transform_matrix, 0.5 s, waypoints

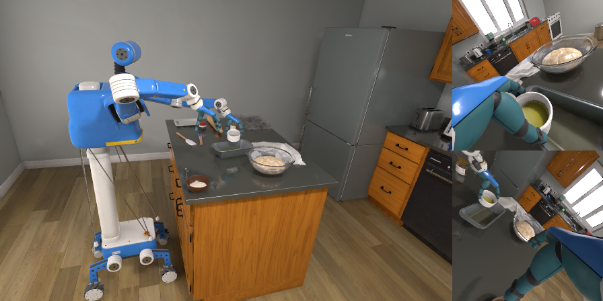R 463 -331 298, 0 0 -100, 100 0 0, 96, tips 15 -12 123, 21 106 124, 4 106 125. L 735 -37 135, -11 -26 -96, -93 37 0, 82, tips 14 1 125, 21 -96 125, 4 -95 125. Base. Camera 104 -1592 780, 32 85 -42, 94 -33 6
right matrix: 0.001 1.000 -0.002 0.463 1.000 -0.001 0.002 -0.331 0.002 -0.002 -1.000 0.298; gripper: 0.096; thumb: 0.015 -0.012 0.123; index: 0.021 0.106 0.124; middle: 0.004 0.106 0.125
left matrix: -0.358 -0.928 -0.105 0.735 -0.890 0.373 -0.264 -0.037 0.284 -0.001 -0.959 0.135; gripper: 0.082; thumb: 0.014 0.001 0.125; index: 0.021 -0.096 0.125; middle: 0.004 -0.095 0.125
base: 0.000 0.000 0.000

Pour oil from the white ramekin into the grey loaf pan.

right matrix: 0.001 1.000 -0.001 0.462 1.000 -0.001 0.001 -0.331 0.000 -0.001 -1.000 0.298
left matrix: -0.358 -0.928 -0.105 0.734 -0.890 0.373 -0.264 -0.036 0.284 -0.001 -0.959 0.136; gripper: 0.067; thumb: 0.015 -0.019 0.126; index: 0.020 -0.082 0.127; middle: 0.004 -0.089 0.125
